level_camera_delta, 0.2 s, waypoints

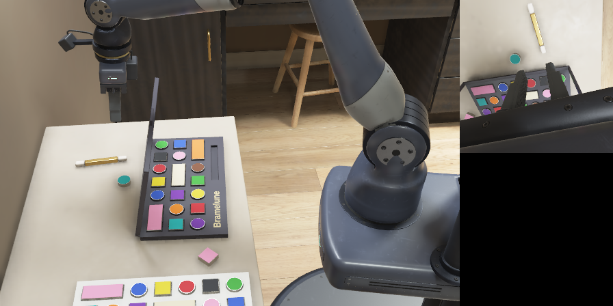R -232 637 904, -9 100 -2, -15 0 99, 30. Base. Camera 781, -1 64 77, 100 1 0

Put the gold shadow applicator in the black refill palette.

R458575505502496491500 B500500500
